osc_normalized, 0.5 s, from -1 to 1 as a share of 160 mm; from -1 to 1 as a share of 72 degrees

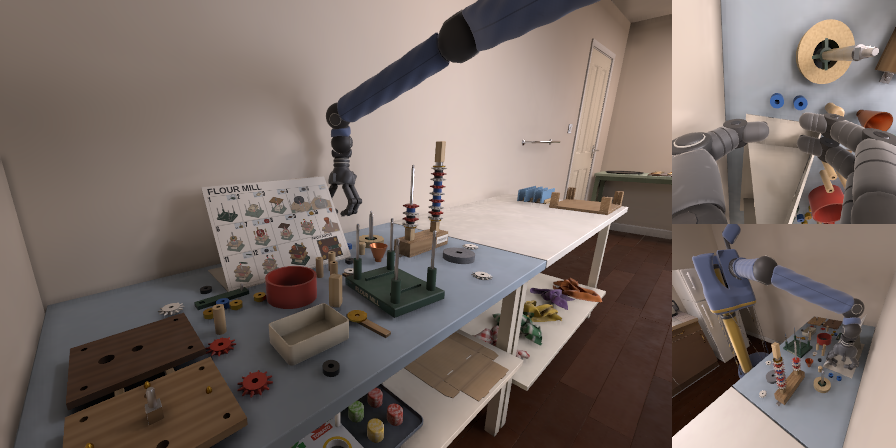R 369 -1076 121, 5 12 -99, -55 83 7, 34, tips 0 -29 158, 15 27 160, -15 27 160. Base. Camera 608 9 376, -19 -95 -25, -98 20 -1

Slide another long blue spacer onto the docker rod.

[0.046, -0.018, -0.240, 0.002, -0.006, 0.037, 0.55, 0.000, 0.000, 0.000, 0.000, 0.000, 0.000, 0.000, 0.000, 0.000, -0.001, 0.000, 0.000]
